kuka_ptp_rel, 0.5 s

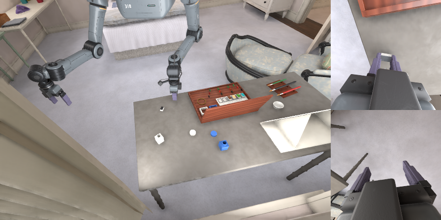R joints 22 13 7 77 41 -105 -51, 519 -439 167, 0 0 -100, 0 -100 0, 94. L joints -28 6 -17 113 24 -84 90, 248 198 37, 0 0 -100, 99 10 0, 29. Torso joints 548. Base. Camera 992 375 789, -62 -22 -75, -23 97 -9

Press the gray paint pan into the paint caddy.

R: PTP_REL {A1 0.09, A2 0.01, A3 0.01, A4 -0.08, A5 -0.02, A6 0.02, A7 0.00}
L: PTP_REL {A1 -2.44, A2 -4.41, A3 17.34, A4 4.93, A5 -1.18, A6 -3.98, A7 -10.44}
L: GRIP(18.9)
